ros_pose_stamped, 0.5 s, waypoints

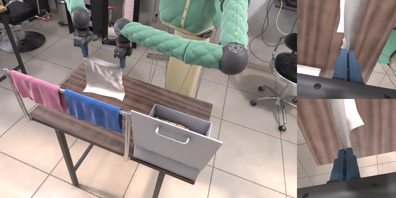R 685 -251 976, 0 1 -100, 96 28 0, 3. L 621 -36 980, 0 0 -100, -96 -28 0, 2. Camera 1330 587 1653, -62 -38 -69, -60 80 10
right_pose: {position: {x: 0.6846, y: -0.2510, z: 0.9762}, orientation: {x: -0.600, y: -0.800, z: -0.002, w: 0.003}}
right_gripper: {position: 0.0027}
left_pose: {position: {x: 0.6213, y: -0.0356, z: 0.9805}, orientation: {x: -0.801, y: 0.599, z: -0.002, w: 0.001}}
left_gripper: {position: 0.0022}

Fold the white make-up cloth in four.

right_pose: {position: {x: 0.7228, y: -0.2807, z: 1.0446}, orientation: {x: -0.600, y: -0.800, z: -0.001, w: 0.003}}
right_gripper: {position: 0.0050}
left_pose: {position: {x: 0.6593, y: -0.0652, z: 1.0498}, orientation: {x: -0.801, y: 0.599, z: 0.000, w: 0.002}}
left_gripper: {position: 0.0043}
